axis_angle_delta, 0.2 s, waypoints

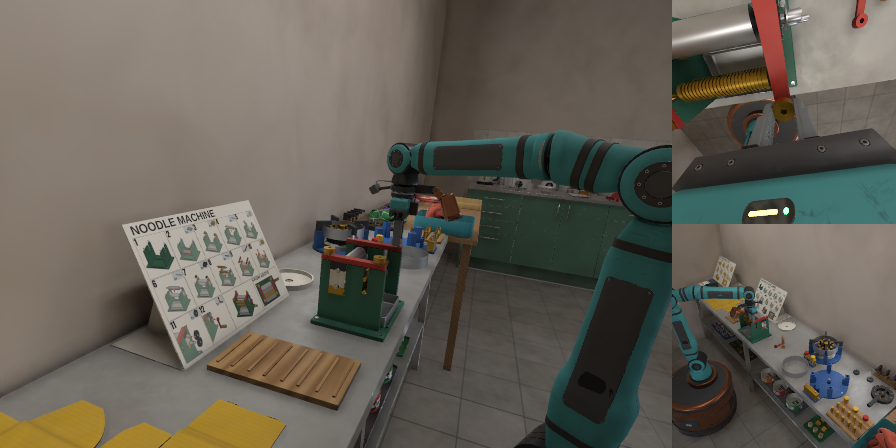R 467 -267 198, 0 0 -100, 0 -100 0, 27. Base. Camera 333 782 455, 28 -94 -21, -95 -31 8

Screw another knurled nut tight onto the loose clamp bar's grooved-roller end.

position: 0.0 0.0 -0.1; rotation: 0.00 0.00 -1.00 21.9; gripper: 1.7
base: 0.0 0.0 0.0
